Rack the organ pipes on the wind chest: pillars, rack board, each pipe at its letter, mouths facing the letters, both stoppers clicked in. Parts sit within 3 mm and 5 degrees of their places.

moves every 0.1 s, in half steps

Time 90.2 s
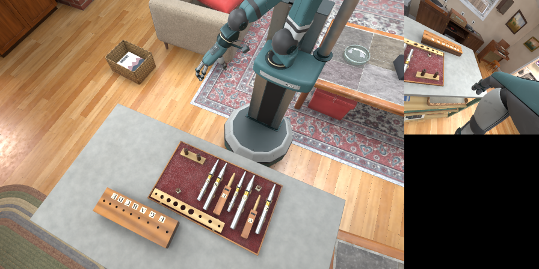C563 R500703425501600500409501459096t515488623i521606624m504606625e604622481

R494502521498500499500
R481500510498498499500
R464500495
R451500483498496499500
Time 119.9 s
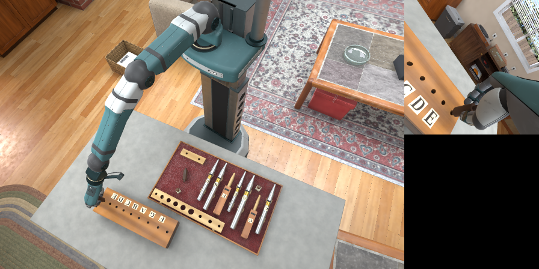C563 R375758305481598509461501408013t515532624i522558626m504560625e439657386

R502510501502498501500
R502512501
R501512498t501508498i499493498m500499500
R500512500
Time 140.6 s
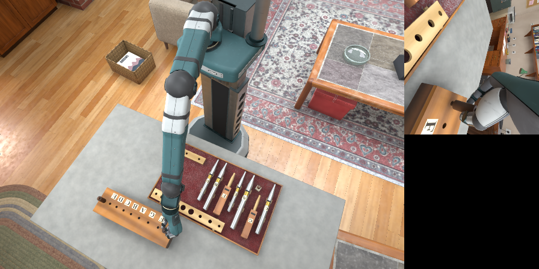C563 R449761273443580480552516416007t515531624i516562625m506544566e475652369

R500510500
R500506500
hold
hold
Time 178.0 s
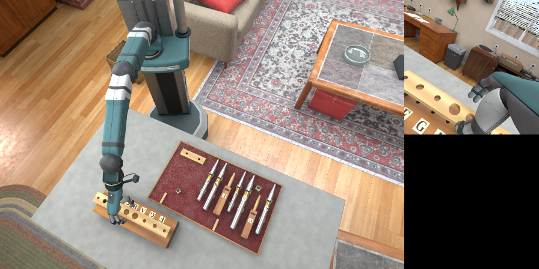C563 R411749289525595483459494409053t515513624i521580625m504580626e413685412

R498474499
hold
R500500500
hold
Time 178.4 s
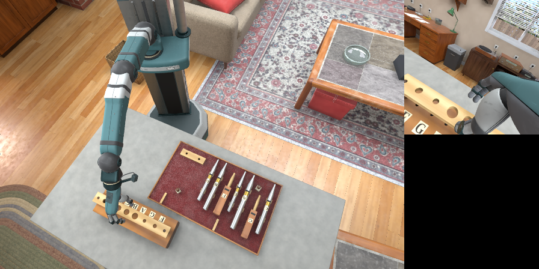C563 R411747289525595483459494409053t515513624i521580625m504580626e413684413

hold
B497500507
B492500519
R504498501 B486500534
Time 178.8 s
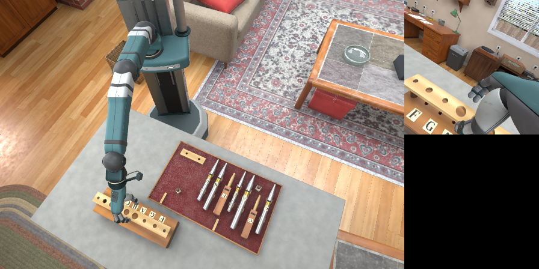C563 R419748291525595484462494407053t515513624i521580625m504580626e415684414

B480499547
B476499558
R501498503 B472498566
B470498572
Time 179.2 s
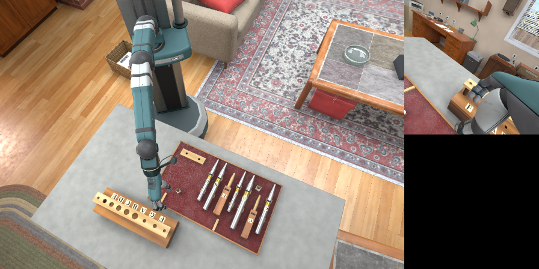C563 R456747305528595489479495402053t515513624i521580625m504580626e429684425

R502500501 B468498576
B467498576
R500500500 B467498576
B470498572
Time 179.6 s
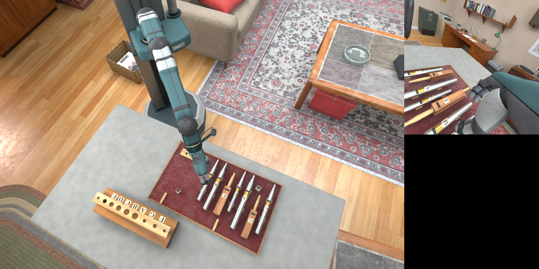C563 R494747329530595494499494400053t515513624i521580625m504580626e446684443

B473498565
B476498555
R496502499 B481499543
B485499533
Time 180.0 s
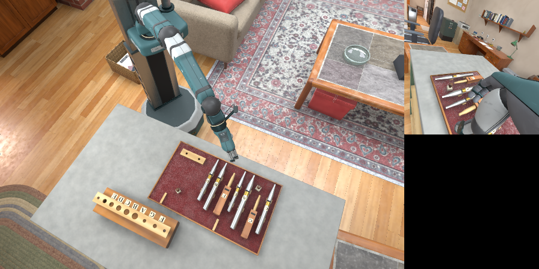C563 R523747356530595499516494401053t515513624i521580625m504580626e456684458

R501500498 B491499520
R501500498 B498499509
R498502495 B510499508
B523500516
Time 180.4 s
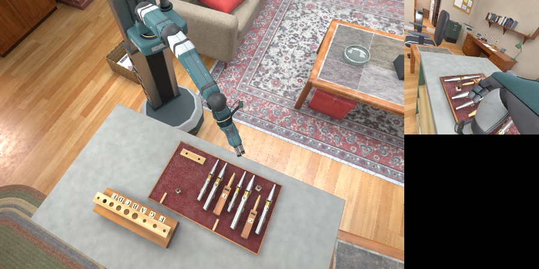C563 R530747359530595500520494402053t515513624i521580625m504580626e459684461

R506502500 B537500528
B547501537
B555502545
B561502551
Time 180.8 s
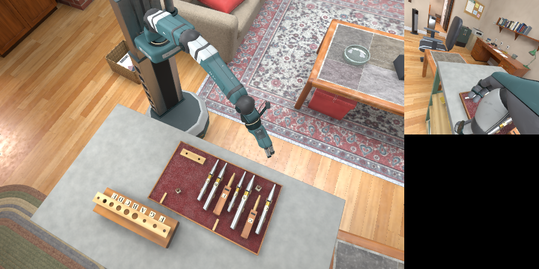C563 R563747358530595504531494405053t515513624i521580625m504580626e478684452

R502500501 B565503552
B566503552
B564503550
B558502545
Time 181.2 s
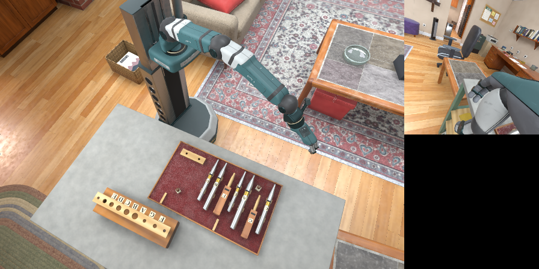C563 R607747362529595508544494411053t515513624i521580625m504580626e509684443

B550502539
B540501532
B529501523
R496498500 B516500512
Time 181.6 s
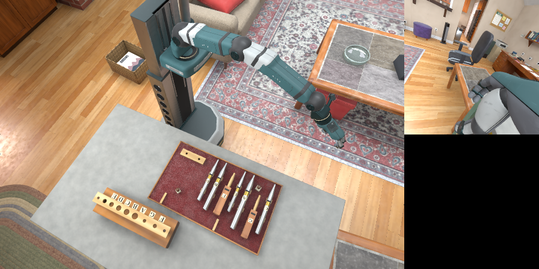C563 R630748367528595511551495414053t515513624i521580625m504580626e529684439

R494496500 B505500502
B500500491
B500500481
R503502499 B502500472
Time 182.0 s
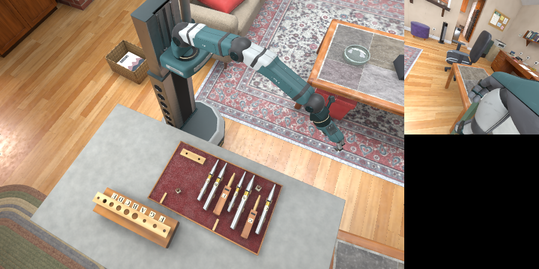C563 R627747362528595510549494413053t515513624i521580625m504580626e529684437

R501502496 B503500464
B504500456
B504500449
R498500499 B505500443
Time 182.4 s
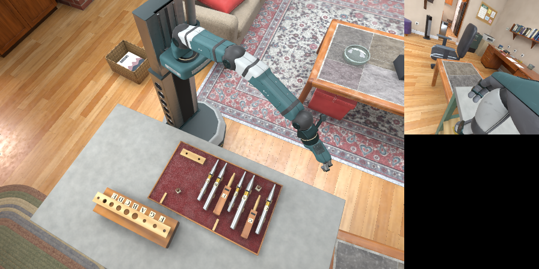C563 R608747338529595506537494407053t515513624i521580625m504580626e523684427

B505500437
B505500431
R498500499 B506500426
B507500422
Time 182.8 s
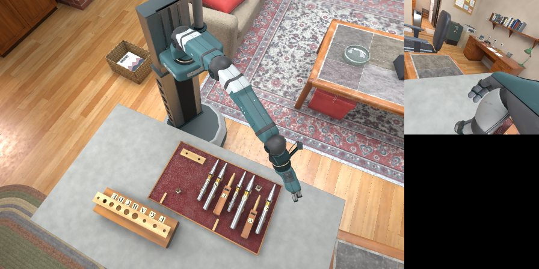C563 R573747308530595499517494402053t515513624i521580625m504580626e509684414

B507500419
B506500417
B507500416
R498500499 B507500416
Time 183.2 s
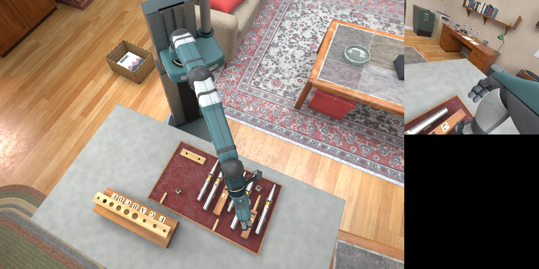C563 R532747286529595493495494400053t515513624i521580625m504580626e489684401

B507500417
B506500419
B506500422
B506500425
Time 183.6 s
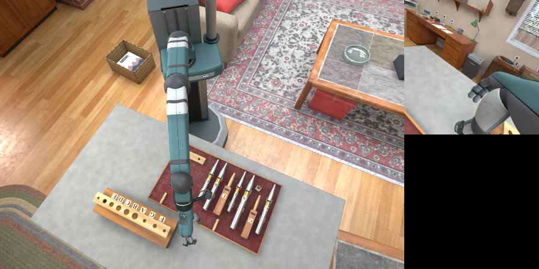C563 R475747271526595486469494405053t515513624i521580625m504580626e467684394

R500500500 B506500430
B506500435
R502498501 B505500442
B504500450
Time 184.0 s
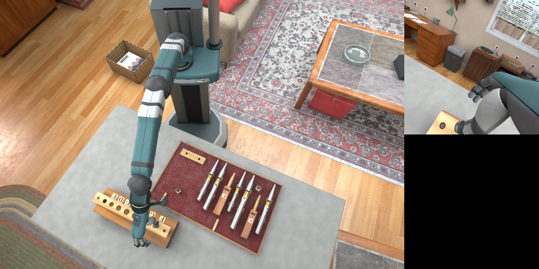C563 R434747269523595481452494412053t515513624i521580625m504580626e448684392

B504500457
B503500465
R500500500 B503500473
R502500501 B502500483
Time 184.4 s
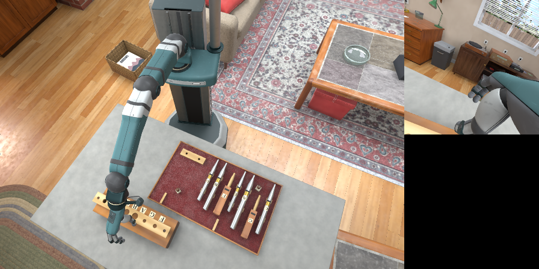C563 R413747271521595479444494417053t515513624i521580625m504580626e438684393

R504500500 B501500492
hold
hold
hold
R500500500 B500500500
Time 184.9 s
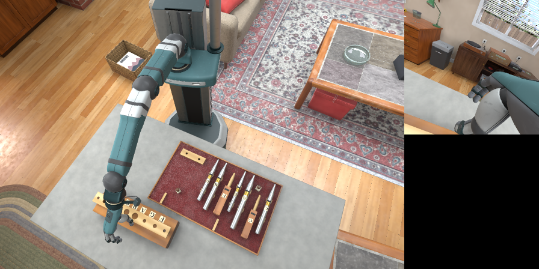C563 R412747271521595479443494418053t515513624i521580625m504580626e436684393

Rt500499500i500502500m500498499
Rt500493501i499510501m500484492
Rt500484501i497518501m501468474
Rt500479499i495518499m502470461
Rt500482497i496515497m502480460
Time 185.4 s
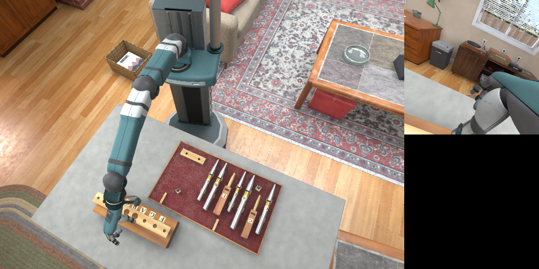C563 R412747271521595479443494418061t515498625i518597626m505550601e436684393

Rt500490498m501493475
hold
Rm500500496
Rm500500498
hold
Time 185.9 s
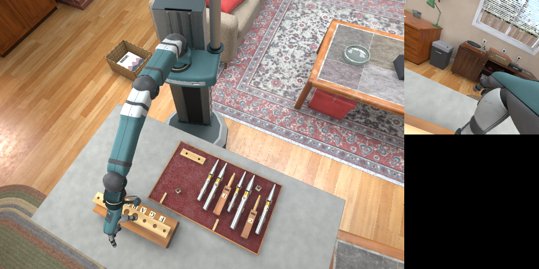C563 R412747271521595479443494418071t515488623i516605624m506544575e436684393

R513500501501496503500t500516501i499482502
R534500500501486509500
R562498500499476515500t500514501i500485501
R587498501499466521500t500511500i500490500
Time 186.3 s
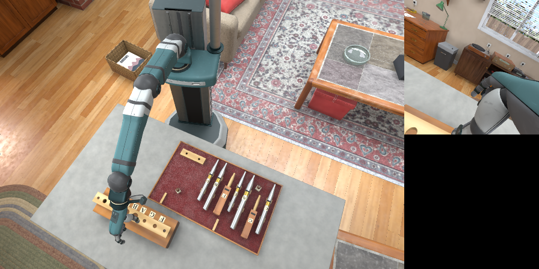C563 R417747271519596480449492414049t515502624i515589626m506543575e439681393

R609498501498458527500t500513500i500489500
R621498501499452530500t500512500i500489500
R626500501497452531500t500511500i500489500
R627502503497452531500t500509500i500494500
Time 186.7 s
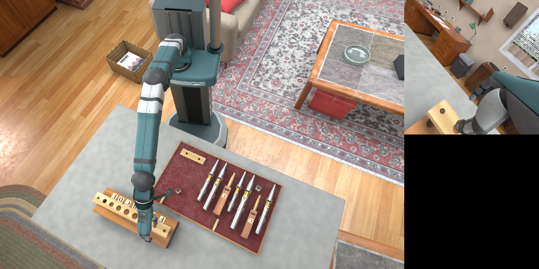C563 R442747272502598482486483403028t515517625i515576626m506543575e450674394

R629500504494452532500t500499500
R629500504494452532500t501504499i501491499m500500498
R629500504492452531500t500501499i500496499m500501500
R629500504492454531500t501509498i501492498m500500498
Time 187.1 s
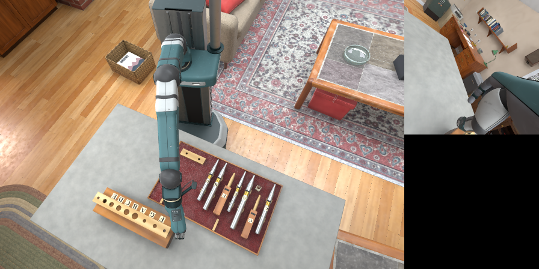C563 R468747272486596476525480405019t515521624i516568625m506543573e461672395

R629500504490454531500t500501500i500503500m500500501
R630502507488454532500
R630502507488454532500t499498501
R630504507486454531500
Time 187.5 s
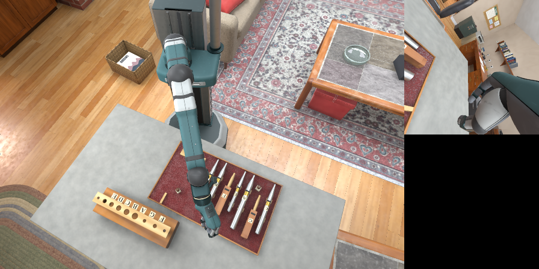C563 R495747273474589462560483422019t515523624i516570625m506543574e472674395

R630514507485454533500i499501500
R628530508483456532500
R619544507482460530500
R605554506484464526500
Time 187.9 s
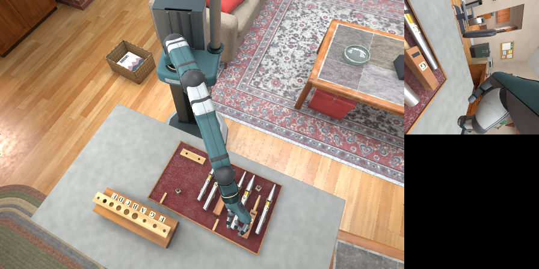C563 R521752273470576443584493447019t515523624i515571625m506543574e483682395

R581554505488472519500
R558542505491482514500
R536524505493488506500
R516510502
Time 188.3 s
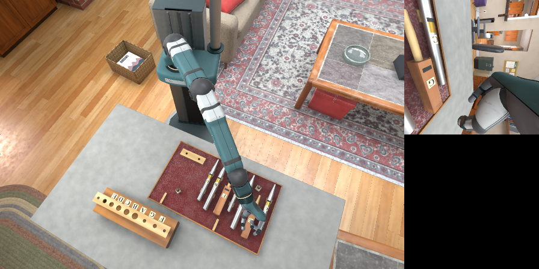C563 R534761274471568433592500460019t515523624i515571625m506543574e489692394

hold
R500500500500500500500
hold
R499508502
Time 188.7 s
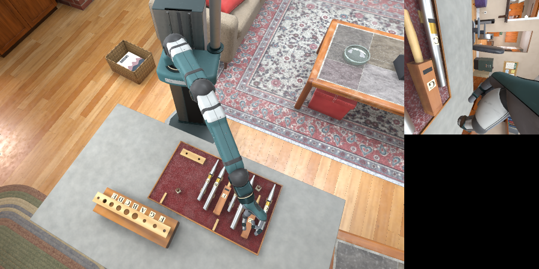C563 R534762274471568433592500461020t515523624i515571625m506543574e490693394

R496524499
R493542497
R489556496500502500500
R491556496
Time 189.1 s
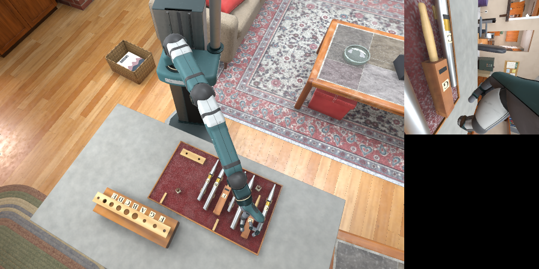C563 R533771273471568433592500460020t515523624i515571625m506543574e489699393

R493550497
R494540498
R496534500
R497528501
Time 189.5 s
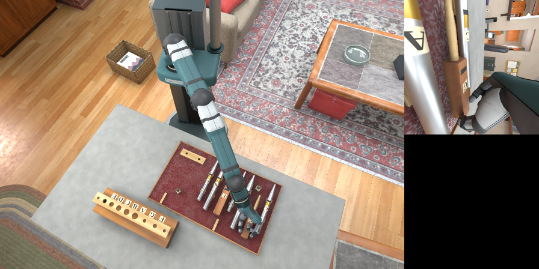C563 R532780273471568433592500460020t515523624i515571625m506543574e489707393

R500524500
R500520500
R500510500
hold
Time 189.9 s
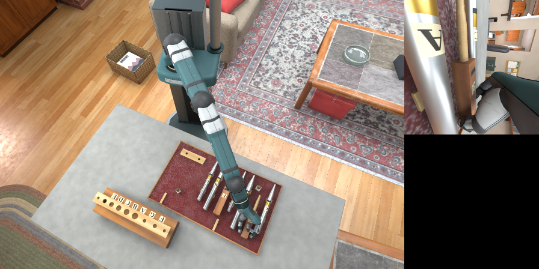C563 R532783273471568433592500460020t515523624i515571625m506543574e489711393

hold
Rt500505500i500496500
hold
Rt500505500i500496500
Rt500504500i500496500
